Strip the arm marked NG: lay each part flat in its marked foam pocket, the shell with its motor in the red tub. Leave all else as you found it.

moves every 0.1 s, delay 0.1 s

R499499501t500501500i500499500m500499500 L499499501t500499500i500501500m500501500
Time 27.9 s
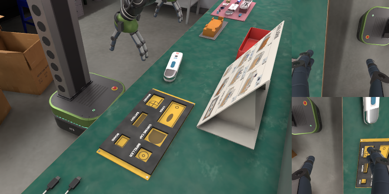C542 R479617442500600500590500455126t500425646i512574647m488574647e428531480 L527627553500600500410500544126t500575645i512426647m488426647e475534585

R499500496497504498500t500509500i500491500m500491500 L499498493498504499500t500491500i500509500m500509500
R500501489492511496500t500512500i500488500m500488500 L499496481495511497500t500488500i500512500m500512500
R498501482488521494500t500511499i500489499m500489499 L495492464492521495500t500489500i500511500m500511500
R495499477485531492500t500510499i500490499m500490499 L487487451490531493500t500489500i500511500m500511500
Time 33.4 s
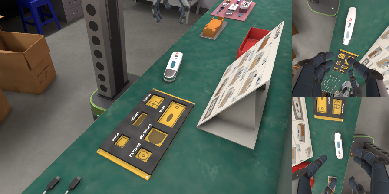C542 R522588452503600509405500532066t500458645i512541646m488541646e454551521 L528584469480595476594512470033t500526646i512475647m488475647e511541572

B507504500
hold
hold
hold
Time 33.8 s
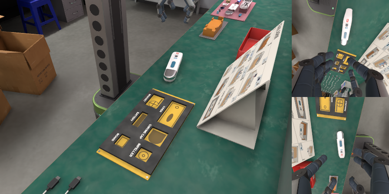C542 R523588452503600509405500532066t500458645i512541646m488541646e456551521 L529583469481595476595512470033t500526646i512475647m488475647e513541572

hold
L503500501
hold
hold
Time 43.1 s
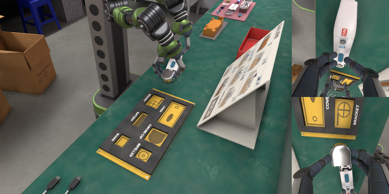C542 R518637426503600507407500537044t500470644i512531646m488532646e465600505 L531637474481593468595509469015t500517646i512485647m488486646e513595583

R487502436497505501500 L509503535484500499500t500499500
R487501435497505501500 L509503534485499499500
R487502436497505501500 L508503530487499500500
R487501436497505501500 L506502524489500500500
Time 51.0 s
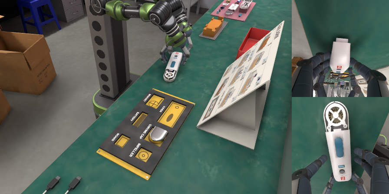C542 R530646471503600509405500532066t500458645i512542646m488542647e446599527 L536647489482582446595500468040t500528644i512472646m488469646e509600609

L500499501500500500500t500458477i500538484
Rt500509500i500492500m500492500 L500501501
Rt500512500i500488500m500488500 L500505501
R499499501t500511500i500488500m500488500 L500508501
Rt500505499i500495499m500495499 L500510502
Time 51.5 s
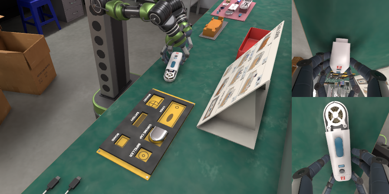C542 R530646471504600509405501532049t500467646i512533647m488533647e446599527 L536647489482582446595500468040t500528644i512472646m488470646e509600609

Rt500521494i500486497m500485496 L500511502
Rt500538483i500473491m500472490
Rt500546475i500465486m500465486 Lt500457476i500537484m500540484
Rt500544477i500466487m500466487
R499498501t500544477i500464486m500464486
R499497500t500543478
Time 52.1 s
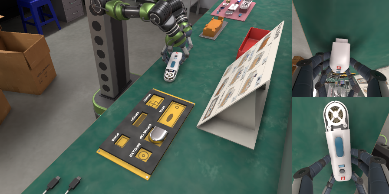C542 R530646471504600509405501532045t500470644i512531646m488531646e446599527 L536647489482582445595499468040t500527643i512471646m488469646e509600609

R499495500i500465487m500464487
R499493500
R499491500
R499490500t500542479m500465487
R499489499
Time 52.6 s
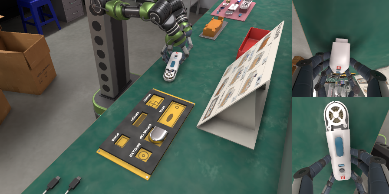C542 R530643471504600509405501532027t500481641i512525645m488525646e446599527 L536647489481582445595500467040t500528643i512472646m488469646e509600609

R499495500t500526488i500474491m500474490
R503493498t500468516i500521508m500515505 L498507502
R501492499m500523508 L498502501
Rm500520506 L498501501
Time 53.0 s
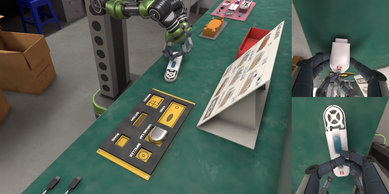C542 R530641471504600509405501532020t500483643i512520645m488520645e447599527 L536647489482582445595500469040t500528643i512472646m488470646e509600609

hold
hold
Ri500501500 L499499501500500500500
hold
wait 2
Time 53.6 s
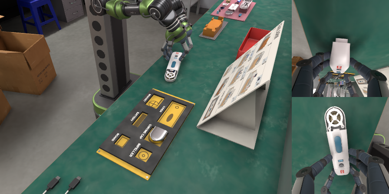C542 R530641470504600509405500532040t500471646i512528647m488528647e447599527 L536647489482582446595500469040t500528643i512472646m488469646e509601609

hold
R499498501t500498500i500501500m500501500
Rt500490500i500509500m500510500 L499499500500501500500
Rt500487500i500513500m500513500
hold
R500500501 L499500501
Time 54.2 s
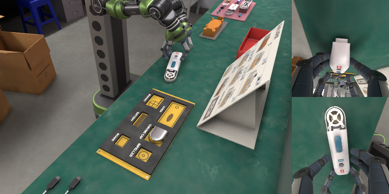C542 R530640470503600509405500532059t500461646i512537647m488537647e447599527 L536647489482582446595500468040t500528643i512472646m488469646e509600608

hold
hold
R499500501
hold
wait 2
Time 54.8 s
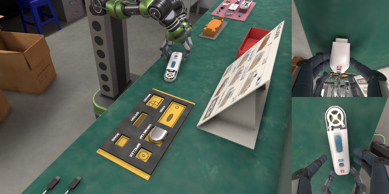C542 R530641470504600509405500532066t500458646i512541647m488541647e447599527 L536647489482582446595500468040t500528643i512472646m488469646e509600608

R500506500500498500500
R501512500500497501500
R501515501
R500513501
R499508501
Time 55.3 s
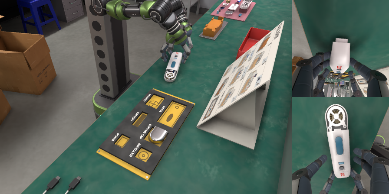C542 R530645470502600509404499529066t500458646i512541647m488541647e447599526 L536647489482582446595500468040t500528643i512472646m488469646e509600608

R499504501
hold
hold
hold
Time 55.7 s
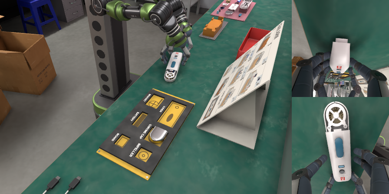C542 R530646470502600509404499529066t500458646i512541647m488541647e447599527 L536647489482582446595500468040t500528643i512472646m488469646e509600608

R499498502t500504500i500496500m500496500 L500503501
Rt500512500i500488500m500488500 L500506502
Rt500512500i500488500m500488500 L500509502
Rt500506499i500496499m500496499 L499510502
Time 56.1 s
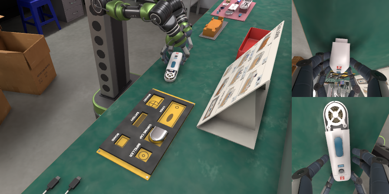C542 R530646471502600509404500529049t500466646i512532647m488532647e447599527 L536647489482582445595500468040t500527643i512472646m488469646e509600608

Rt500519494i500487497m500487497
Rt500536485i500474492m500474492 L500510502
Rt500545476i500465487m500465487
Rt500543478
R499498500t500544478i500464486m500463486
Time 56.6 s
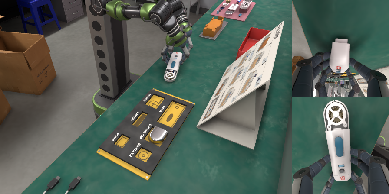C542 R530646471502600509404500529045t500469644i512531646m488531646e447599527 L536647489482581445595500468040t500527643i512471646m488469646e509600609

R499496500t500543478
R499494500m500464486
R499492500t500542479i500465487m500464487
R499490500
R500489499
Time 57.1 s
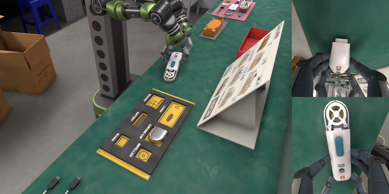C542 R530645471502600509404499529044t500470644i512531646m488531646e447599527 L536647489481581445595500468040t500527643i512471646m488469646e509600609

R499491499t500541481m500465487
R500493499 L499509502
R500492499t500540481i500465487 L499504502
R500492499 L499500501
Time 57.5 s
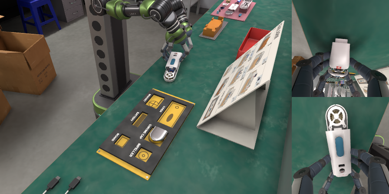C542 R530642470502600509404500529044t500470644i512531646m488531646e447599526 L536647489481582445595500468040t500527643i512471646m488469646e509600608

L499499501
hold
R499498501
hold
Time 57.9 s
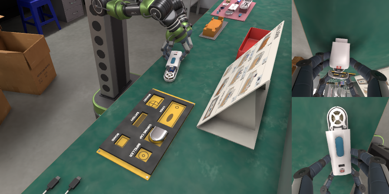C542 R530641470502600509404500529044t500470644i512531646m488531646e448599526 L536647489482582446595500468040t500527643i512471646m488469647e509601608

hold
R499490495 L500499501t500467485i500529490m500531490
R498481487 L500497501t500488497i500511498m500511498
R497480471499502500500 L500488501t500501500i500499500m500499500
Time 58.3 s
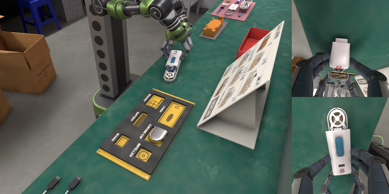C542 R529638468502600509404500529044t500470644i512531646m488531646e449599525 L536647489482582446595500468041t500528643i512471646m488468647e509600608

R495487456498504500500 L499479499501500500500t500502500i500498500m500498500
R494496444498505501500 L496477490505500500500t500502500i500497500m500497500
R494501437498506501500 L494480480509499500500t500503500i500497500m500497500
R494504433497506501500 L491487471512499501500t500506501i500494500m500496500
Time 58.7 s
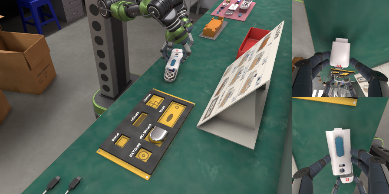C542 R528635451502600507406500534044t500470644i512531646m488531646e458601518 L535640486482585450595502468047t500531643i512467646m488465647e510600603

R494505433497506501500 L490493467515499501500t500506502i500495500m500498500
R493504433497506501500 L489496465516499501500i500497500
R493504433497506501500 L489496465516499501500t500503501
R493504433497506501500t500539482 L490496469514499501500
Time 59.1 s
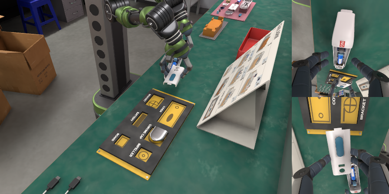C542 R525637426502600505409499541044t500470644i512531646m488531646e466600504 L532639474481592466595508470057t500537645i512463646m488463647e513595583

R494504434496506502500 L492496476511500501500
R494505436496507502500 L495497486507500500500
R495508440496507501500 L497498494
R496517455
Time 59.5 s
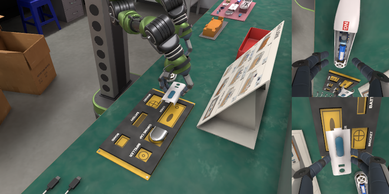C542 R523640403500600502412499548045t500470644i512531646m488531646e472596489 L529638467481595476595512472057t500538645i512463646m488463647e513590571

R497525471
R498527486
R499522495
R500512500
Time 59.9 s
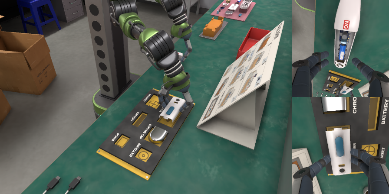C542 R522648395500600501413500550045t500470644i512531646m488531646e474594483 L529638467481595476595512472057t500538645i512463646m488463647e513590571

R500505502
hold
hold
hold
hold
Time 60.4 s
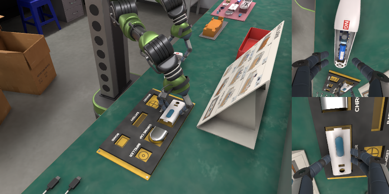C542 R522650395500600500413500550044t500470644i512531646m488531646e474594483 L529638467481595476595512472057t500538645i512463646m488463647e513590571

Rt500521494i500481495m500481495
Rt500499500i500499500m500499500
Rt500499500i500501500m500501500
Rt500498500i500503500m500503500
Rt500498500i500504500m500504500
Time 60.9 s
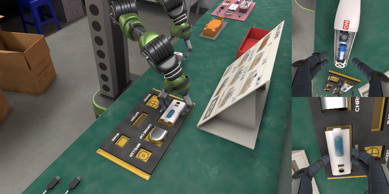C542 R523650395500600500413500550049t500466644i512532646m488532646e474594483 L529638467481595476595512472057t500538645i512463646m488463647e513590571

Rt500498500i500505500m500505500
Ri500506500m500506500
Rm500506501
Ri500507501m500507501
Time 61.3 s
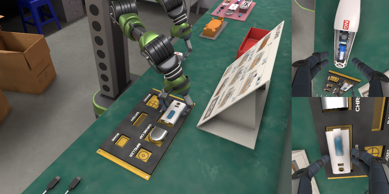C542 R523650395500600500413500550052t500464644i512533646m488533646e474594483 L530638467481595476595512472057t500538645i512463646m488463647e513590571

Ri500507501m500507501
Ri500506501m500508501
Rm500506500
R499495501
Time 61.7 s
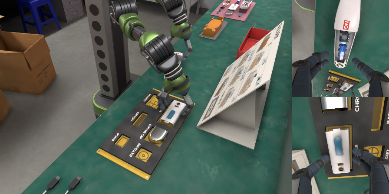C542 R523650395500600500413500550057t500464644i512538647m488538647e474594483 L529638467481595476595512472057t500538645i512463646m488463647e513590571

R499486501i500503500m500503500
R499478501i500501500m500499500
R499475501t500499501i500498500m500497500
R500480501t500498501
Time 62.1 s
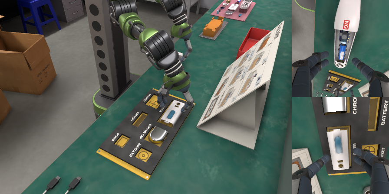C542 R522644395500600500413500550059t500464645i512540647m488540647e474594483 L529638467481595476595512472057t500538645i512463646m488463647e513590571

R500488501
hold
Rt500499500i500499500m500499500
hold
hold
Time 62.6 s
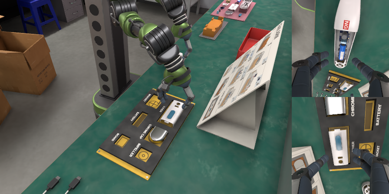C542 R522641395500600500413500550059t500462645i512538647m488538647e474594483 L529638467481595476595512472057t500538645i512463646m488463647e513590571

Rt500498501i500501501m500501501
Rt500489503i500510502m500510502
Rt500476503i500523502m500523502
Rt500472501i500530500m500530500
Rt500475497i500526497m500526497
Rm500515497
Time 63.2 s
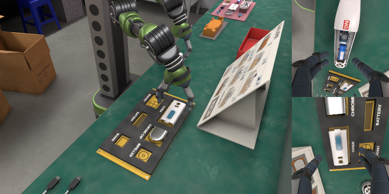C542 R522641395500600500413500550112t500435648i512564649m488564649e474594483 L529638467481595476595512472057t500538645i512463646m488463647e513590571

Ri500506498
hold
hold
R500499513500499500500t500508500i500492500m500491500 Lt500492500i500508500m500509500
R500499526501497499500t500512500i500488500m500488500 Lt500488500i500512500m500512500
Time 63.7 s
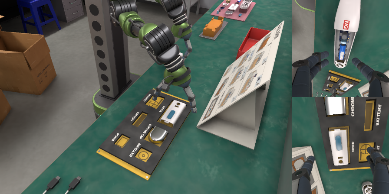C542 R522641395500600500413500550126t500425646i512573647m488573646e474594484 L529638467481595476595512472057t500538645i512464646m488464647e513590571

R500500542502495499500t500511500i500489500m500488500 Lt500488500i500512500m500512500
R499500552502494499500t500511500i500489500m500489500 Lt500488500i500512500m500513500
R499501559503493498500t500511500i500489500m500489500 Lt500488500i500512500m500512500
R500501562503492498500t500511500i500489500m500489500 Lt500494498i500504499m500505498
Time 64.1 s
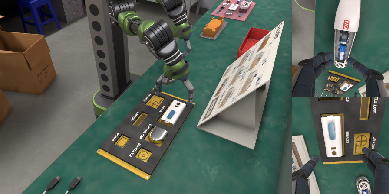C542 R523642409501600502411500545100t500441646i512558647m488557647e469598496 L529638467481595476595512472027t500523646i512478647m488479647e513590571

R500501563503492498500t500511500i500489500m500489500 Lt500480491i500516494m500516493
R500501563503492498500t500511497i500489496m500488495 Lt500497499i500502499m500503499
R499501561503493498500t500511493i500489492m500488491 Lt500485494i500513496m500513496
R499501556503493498500t500512486i500487485m500487485 Lt500507504i500497503m500495503
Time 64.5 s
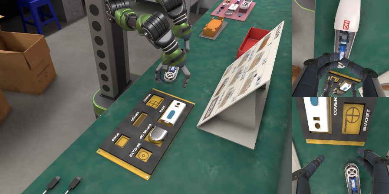C542 R523642431503600505407501536071t500455644i512543645m488542644e462601511 L529638467481595476595512472004t500510642i512488644m488489644e513590571

R499501546503494499500t500512486i500489487m500490488 Lt500495499i500505499m500504499
R500501535503495499500t500510498i500494499m500495499 Lt500509505i500494503m500493503
R500500521t500501497i500499497m500499498
Rt500506497i500496498m500496498 Lt500507503
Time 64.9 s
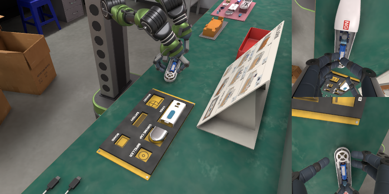C542 R523643447504600509404502529046t500469634i512531634m488531634e458601519 L529638467481595476595512472005t500511644i512489645m488489645e513590571

R500499504t500518489i500486493m500486493
Rt500500498i500500498m500500498
Ri500504500m500504500
hold
